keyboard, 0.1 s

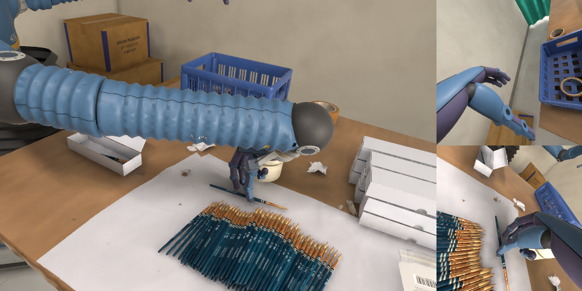R 95 438 517, -4 100 0, -46 -2 89, 20, tips 15 25 144, 23 69 142, 6 49 142, -8 24 72. L -27 137 1237, 0 100 0, -97 0 -23, 116, tips 15 27 139, 23 -111 142, 6 -111 142, -10 -112 137. Camera 456, 4 53 85, 100 -7 0

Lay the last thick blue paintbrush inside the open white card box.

R> a1 f1 k1 x1
